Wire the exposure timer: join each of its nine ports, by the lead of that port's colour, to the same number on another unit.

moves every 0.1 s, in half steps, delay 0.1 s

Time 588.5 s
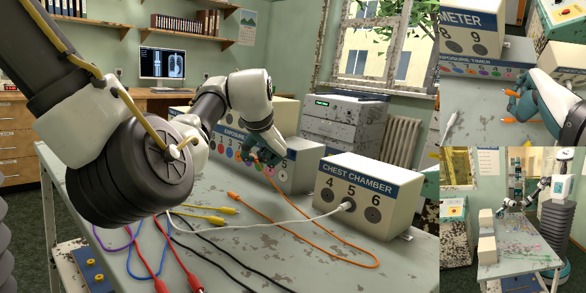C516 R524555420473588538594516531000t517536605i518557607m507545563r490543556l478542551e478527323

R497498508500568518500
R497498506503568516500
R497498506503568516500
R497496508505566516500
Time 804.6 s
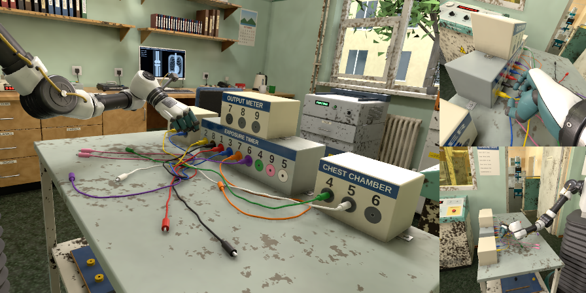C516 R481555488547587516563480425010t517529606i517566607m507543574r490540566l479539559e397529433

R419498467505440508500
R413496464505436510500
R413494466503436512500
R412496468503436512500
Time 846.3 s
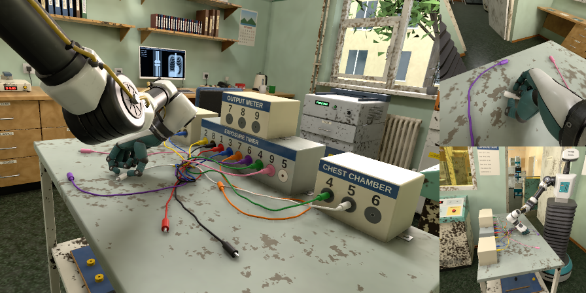C516 R444574429485590459406500533011t517529606i517565608m506544574r490541566l479540559e456520368

hold
hold
hold
Rt500505500i500495500
hold
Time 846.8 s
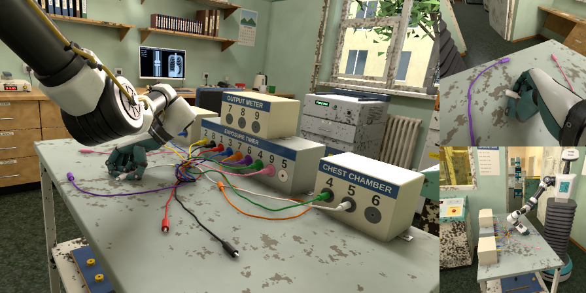C516 R444576428485590459406500533011t517529606i517565608m506544574r490541566l479540559e455520368

Ri501495500
Ri501495500
Rt500501500i501495500
Rt500498500i500499500
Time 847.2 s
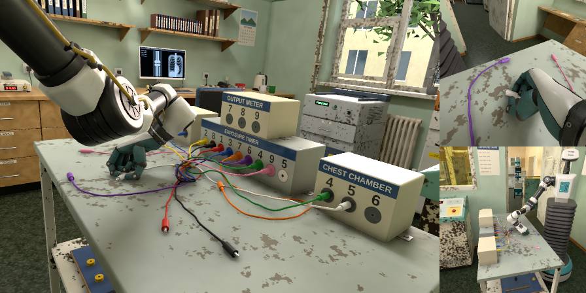C516 R444576428485590459406500533003t517533607i518559608m506544574r490541566l479540559e455520368

Rt501507495i501492494m500500498r500500498l500500499
Rt502517489i503484488m500500497r500500497l500500497
Rt504523485i505479484m500500497
Rt503522487i504480486m500500497r500500497
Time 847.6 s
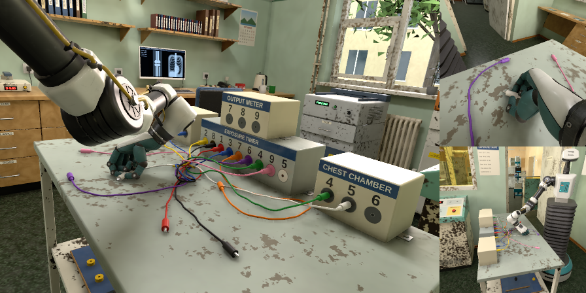C516 R444576428485590459406500533001t518534605i519557607m506544572r490540564l479540557e455520368

Rt503523486i504478485m500500497r500500497l501501498
Rm500500497l501501498
Rm500500497r500500497l501501498
Ri505478484m500500497l500500498
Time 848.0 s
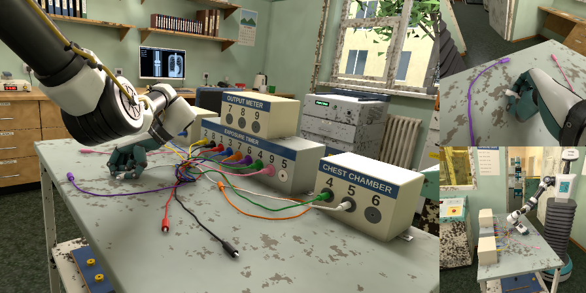C516 R444576428485590459406500533000t518535606i519557608m506544568r490540561l479540555e455520368

R500482498498500498500m500500497r500501497l500500498
R500458498498502498500
R512442499495514492500m500500497r500501498l500501498
R528448498489534483500
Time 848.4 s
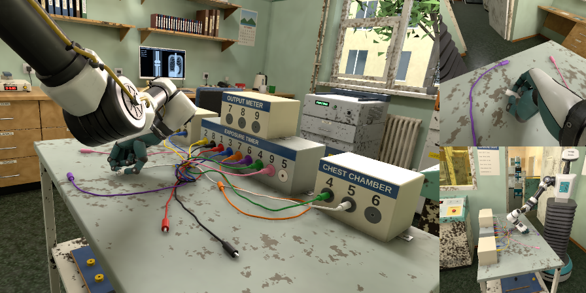C516 R444571428486590458406501534000t518535606i518557608m506544565r490541558l479541553e456520367

R542458500484550475500m500501498r499501498
R550470500480560472500
R554476503480566472500
R554478501482568472500
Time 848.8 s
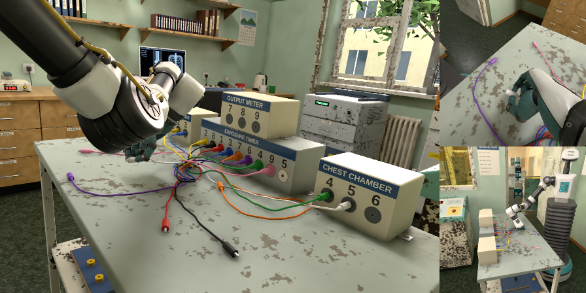C516 R452564429486588454421519559001t518535606i518557608m506545563r490542556l478542551e465520361

R554476501484568475500
R554476499486568477500
R554478499488568479500
R552478496490566481500
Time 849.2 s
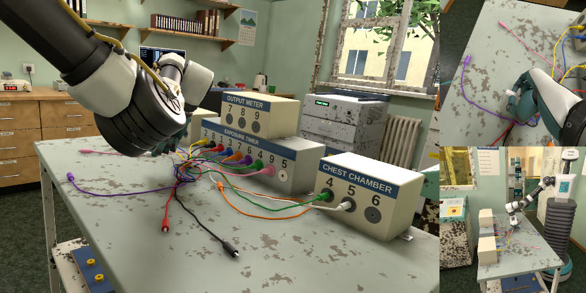C516 R463560429479585452461538584001t518535606i518557608m506545563r490542556l478542551e473517354

R550478496489566483500
R550478496491568485500
R550480496493568487500
R553482494493568489500
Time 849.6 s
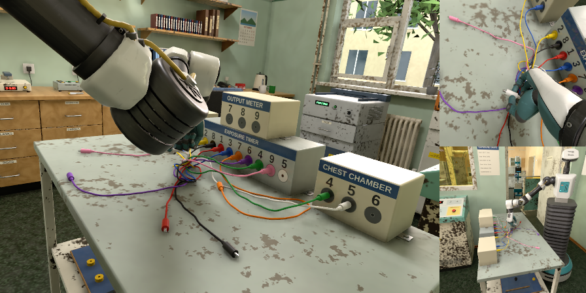C516 R475556429467585460513546588001t518535606i518557608m506545563r490542556l478542551e481514347

R553484494493570491500
R553486494495570494500
R553488494497572494500
R553492492499572494500
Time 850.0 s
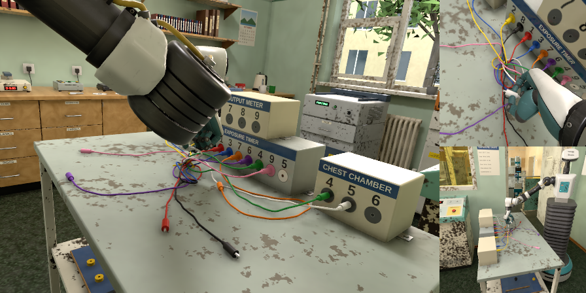C516 R485554429455586475554548570001t518535606i518557608m506545563r490542556l478542551e487508342

R551496492500574496500
R553496490502574496500
R553498490504574498500
R551498490504574498500
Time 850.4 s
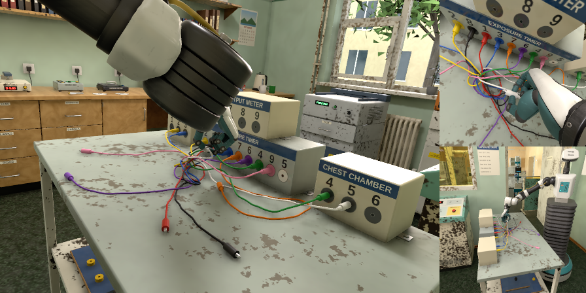C516 R496554429452588500582545535001t518535606i518557608m506545563r490542556l478542551e492503338

R549498490506574499500
R549496488506574497500
R550498484508576497500
R550498482510576495500
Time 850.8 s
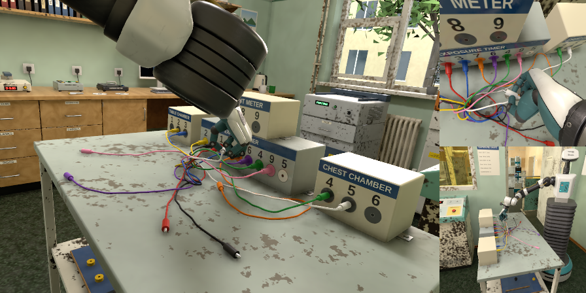C516 R506554428460587527590544492001t518535606i518557608m506545563r490542556l478542551e496498335

R550500474511574493500
R549500464511574493500
R554504452511574493500
R559512443510574495500
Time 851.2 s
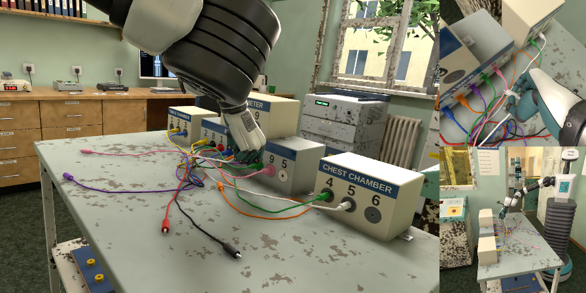C516 R518555423483586549577542452001t519535606i518557608m506545563r490542556l478542551e498494332

R562522455508560495500
R557536485504538496500
R547548508502520500500
R535546519
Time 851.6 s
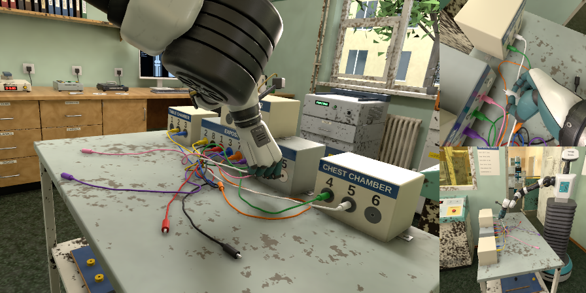C516 R530559417504583555557543431001t519535606i518557608m506545563r490542556l478542551e499494330

R525534518
R513520513
hold
hold
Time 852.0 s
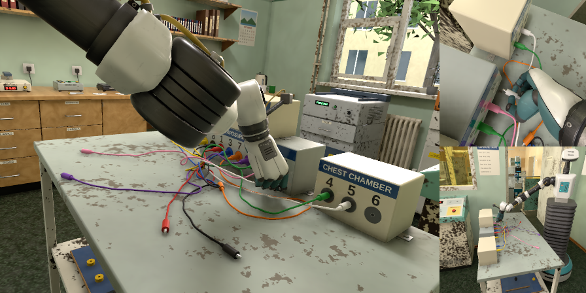C516 R535568421505583555554544428001t519535606i518557608m506545563r490542556l478542551e490507336

hold
hold
hold
hold
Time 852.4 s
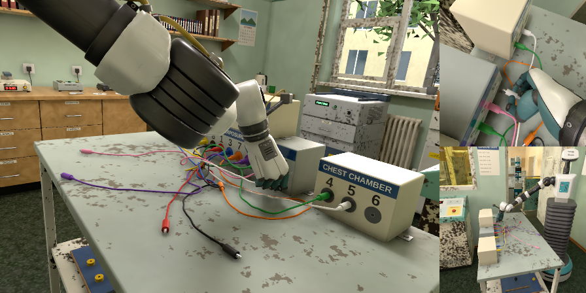C516 R536567421506583555555544429001t519535606i518557608m506545563r490542556l478542551e489508337

hold
R504496500502496498500
R508496503502490496500
R512498505503488494500
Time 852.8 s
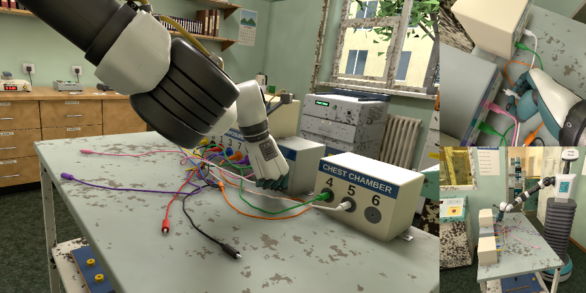C516 R536567421505583556555544429001t519535606i518557608m506545563r490542556l478542551e489508337

R512498505503488494500t501522485i505478482r500501499
R510496505502492496500
R510494505
R506492504
